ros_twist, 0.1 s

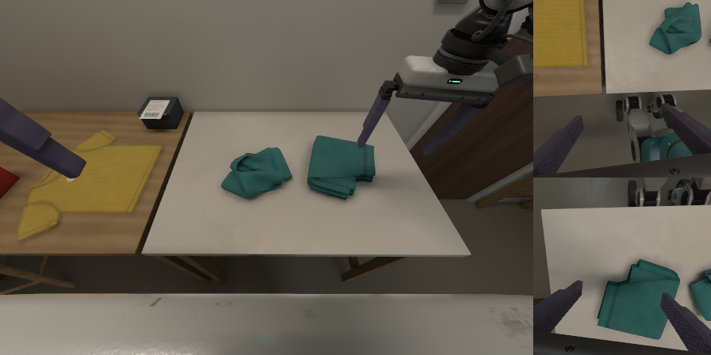R 444 -284 997, 0 0 -100, 17 99 0, 128. L 269 291 1120, 4 -13 -99, 12 -98 13, 128. Base. Head 0 54. Camera 143 0 1291, 58 0 -81, 0 -100 0

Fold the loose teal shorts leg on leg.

right_twist: {linear: {x: 0.000, y: 0.000, z: 0.000}, angular: {x: 0.00, y: 0.00, z: 0.00}}
right_gripper: {position: 0.128}
left_twist: {linear: {x: 0.065, y: 0.048, z: -0.018}, angular: {x: -0.43, y: 0.01, z: 0.32}}
left_gripper: {position: 0.128}
cmd_vel: {linear: {x: 0.000, y: 0.000}, angular: {z: 0.00}}
head: {pan: 0.00, tilt: 0.00}
